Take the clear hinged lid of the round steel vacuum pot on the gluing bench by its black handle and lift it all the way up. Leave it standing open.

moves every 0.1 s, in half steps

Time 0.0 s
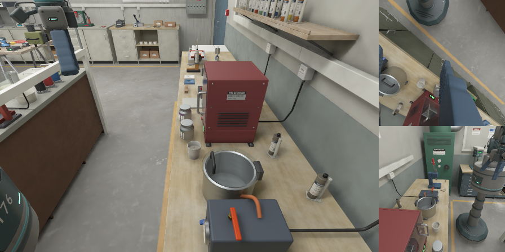C535 R417547387500600500456500590090e394414324

R499498497500500500460
R510504494498496499460
R529512489497490496460
R554524481497482494461
R574534477494476490500
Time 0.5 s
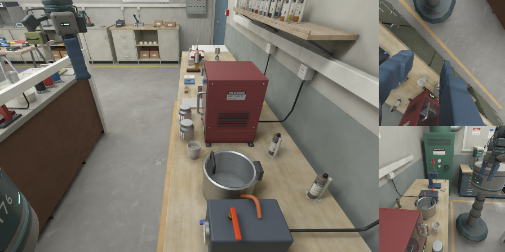C535 R425551385503600498448503585047e397415327

R588542473492472489500
R595546472492470486500
R595546472492470486500
R595546472492468486500
R595546472492468486500
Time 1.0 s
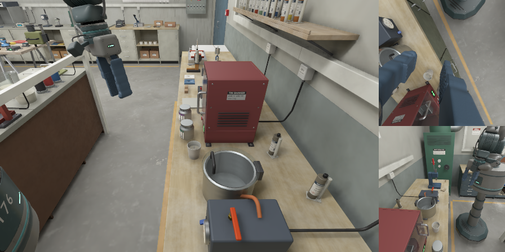C535 R451563379515599493427516567045e409422335

R595548472492468486500
R594548474492470486500
R594550474492470486500
R596550475492468486500
R593552476493468485500
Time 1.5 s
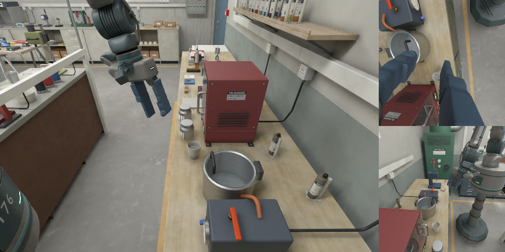C535 R476577373528596491414529542045e425433341

R592552478494468485500
R590554477493468487500
R591556479492468486500
R588560480492468486500
R582560483492470486500
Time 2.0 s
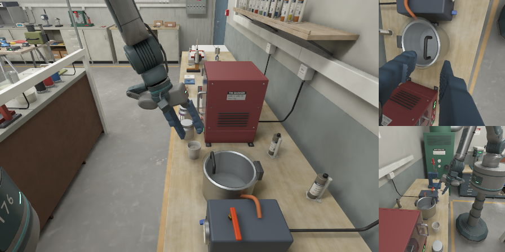C535 R500593368540592494409540514045e441447344

R574560486493472487500
R558552491495476488500
R538540493498484492500
R520522497498490495500
hold
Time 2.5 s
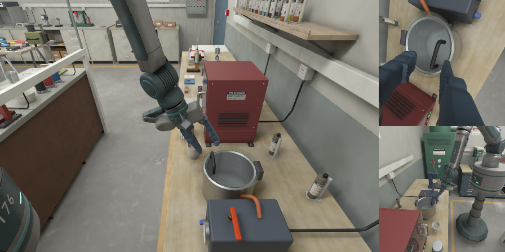C535 R512605367546589497411546498045e451460345

hold
hold
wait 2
R497496496
hold
hold
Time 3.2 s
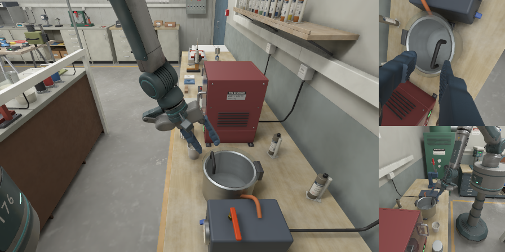C535 R512604367547588497412547498045e451459345

R497498496
hold
R500502496501500498487
R506516494
R514532492500502500500
R524544490
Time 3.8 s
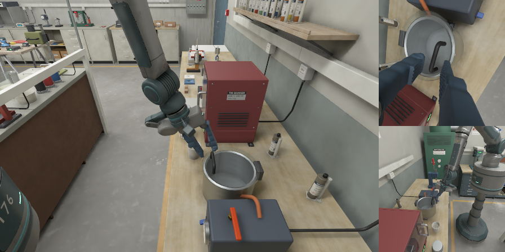C535 R514609366547588497412547499032e453463345

R528548490
R525542491
R522532494
R521518495
R520508497
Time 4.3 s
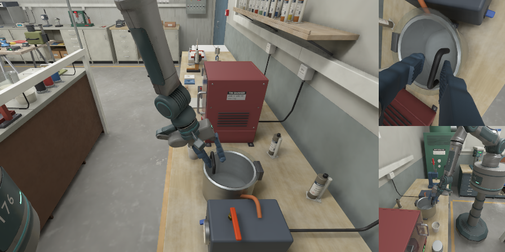C535 R521618365547588497412547499032e459473345

hold
hold
hold
R498496499500500500468
hold
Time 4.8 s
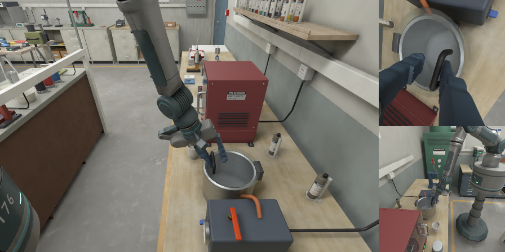C535 R522618365547588497412547499028e460474345

R499498497
hold
hold
hold
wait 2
R499484497
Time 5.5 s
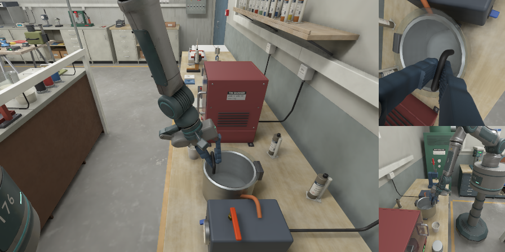C535 R522618365547588497412547499008e460474345

R505468496
R518440496502500501500
R531424497
R543418496504498502500
R552422497504498505500
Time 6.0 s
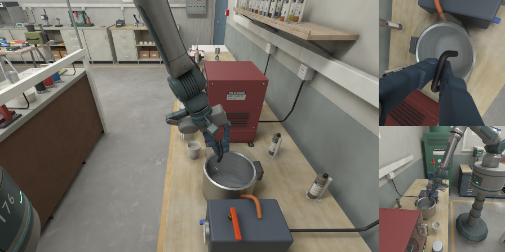C535 R528604365543590498410543500008e458465340

R558430498503498506500
R561440497505496507500
R564448496507496508500
R573454496508496514500
R582460497508496518500
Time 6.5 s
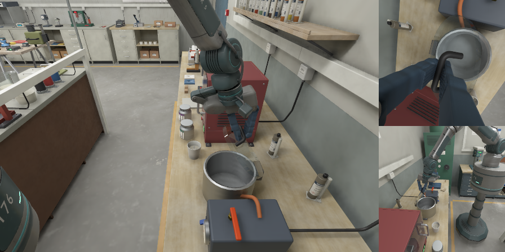C535 R543591365532595501405532501007e461462333

R590468499512494520500
R593478501514492524500
R584490500514494524500
R575498500514494521500
R555502500512494516500
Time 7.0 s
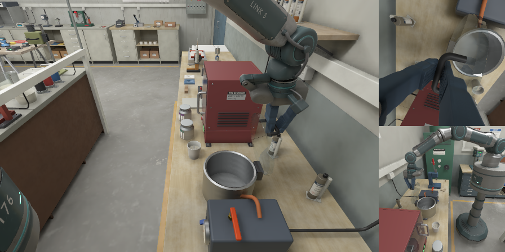C535 R564587366511599511401511501007e473484327

R534502500509496509500
R514500499506496506500
hold
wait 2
R495496497500500500500
hold
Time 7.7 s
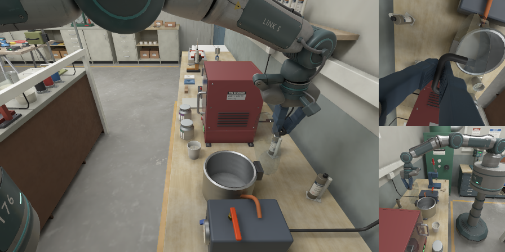C535 R567587366507599513400507501006e476497325

hold
hold
R495496497500500500521
hold
hold
hold
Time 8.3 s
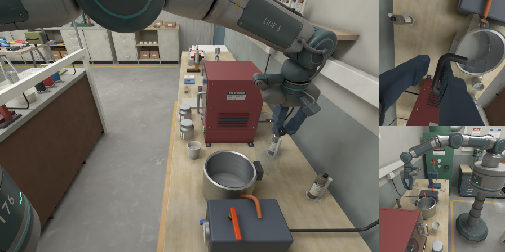C535 R567587366506599513400506501028e476497325

hold
hold
R494494499501498498512
R493482496502496496500
R490468492
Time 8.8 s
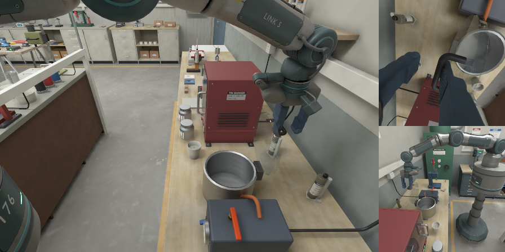C535 R567585366508599514400508499040e476494325

R489454492
R490446492
R493436492
R488434493502500496500
R471442495502500488500
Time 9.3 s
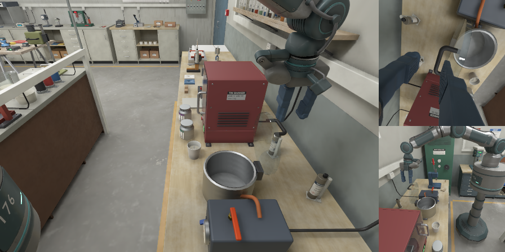C535 R565571364510598515401510499040e473480323

R455456498503498479500
R441478504502498476500
R440502506501500478500
R456532505503500479500
R479548505502498480500
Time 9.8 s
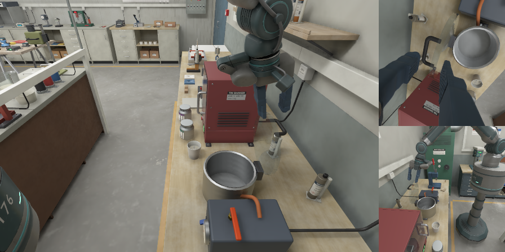C535 R553571365530594518405531499040e461455323

R498546504502498483500
R511530501501500485500
R519514499501500489500
R526502498501500489500
R531496497502500488500
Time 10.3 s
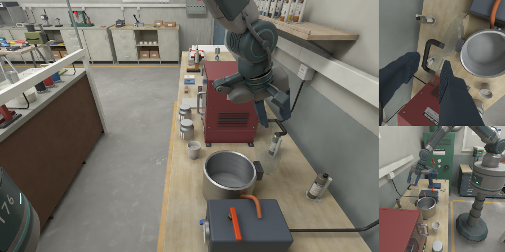C535 R557577365541589519409542499040e463458324

R533498498502500488500
R542500498501500485500
R544500499501498485500
R535502499502498488500
R524502497501500489500
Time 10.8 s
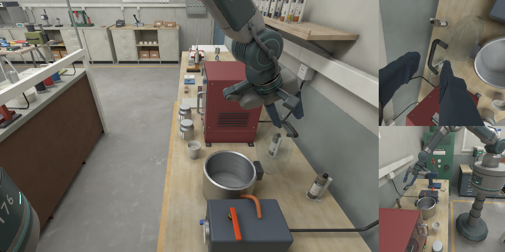C535 R567577365550584521414552499040e465462324

R512500500
hold
hold
R486490497500500500500
R463480493501500503540
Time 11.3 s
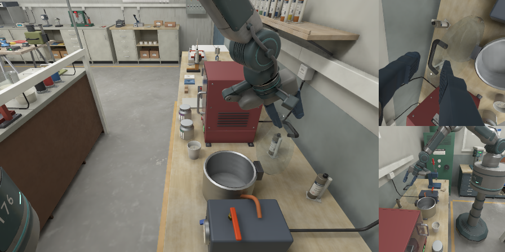C535 R566577365551583520415552500040e465462324

R435462485499500506500
R420444475499500506500
R420436467497500505500
R428440465497500505500
R447452471499502506500
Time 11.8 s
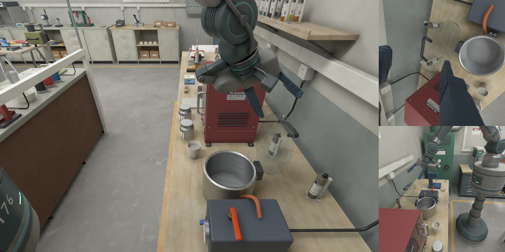C535 R549565358548585520413549499080e453443319

R466466479
R483482489
hold
hold
hold
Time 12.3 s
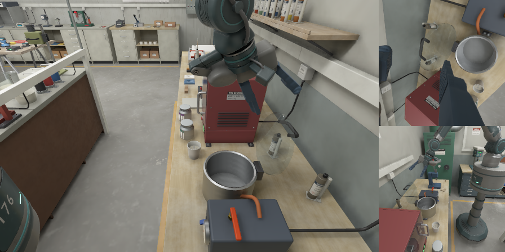C535 R545561356547586519412548500080e450439317

hold
hold
R496498500
hold
hold
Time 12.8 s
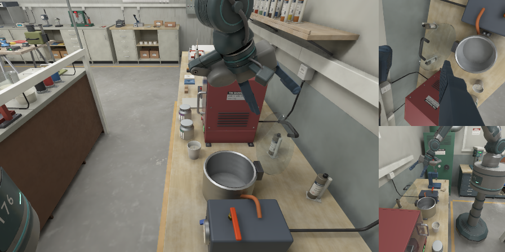C535 R544561356547586519412548500080e450439317

hold
hold
hold
hold
hold
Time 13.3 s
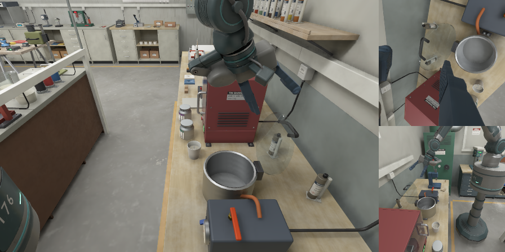C535 R544561356547586519412548500080e450439317

done
